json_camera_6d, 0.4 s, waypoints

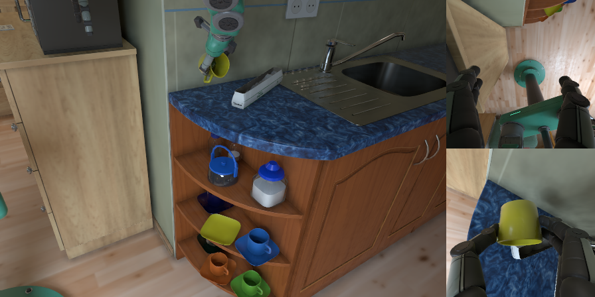R -26 -255 932, -16 24 96, 57 -77 29, 59, tips 0 -40 145, 12 35 146, -12 38 146. L -375 -342 867, -5 83 55, 44 51 -74, 126, tips 0 75 145, 12 -74 147, -12 -74 147. Camera 928, 5 -84 -55
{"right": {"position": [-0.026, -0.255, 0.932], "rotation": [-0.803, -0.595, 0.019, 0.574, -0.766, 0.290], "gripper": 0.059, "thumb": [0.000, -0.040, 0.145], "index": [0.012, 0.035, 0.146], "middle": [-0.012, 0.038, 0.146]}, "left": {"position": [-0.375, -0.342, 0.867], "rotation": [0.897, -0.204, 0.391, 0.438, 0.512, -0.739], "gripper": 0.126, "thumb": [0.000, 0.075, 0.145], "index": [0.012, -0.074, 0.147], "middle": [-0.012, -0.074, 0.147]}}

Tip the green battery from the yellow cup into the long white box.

{"right": {"position": [0.028, -0.282, 0.984], "rotation": [-0.813, -0.560, -0.157, 0.513, -0.818, 0.259], "gripper": 0.044, "thumb": [0.000, -0.005, 0.135], "index": [0.012, 0.009, 0.140], "middle": [-0.012, 0.009, 0.139]}, "left": {"position": [-0.375, -0.342, 0.867], "rotation": [0.897, -0.203, 0.392, 0.439, 0.512, -0.739], "gripper": 0.126, "thumb": [0.000, 0.075, 0.145], "index": [0.012, -0.074, 0.147], "middle": [-0.012, -0.074, 0.147]}}
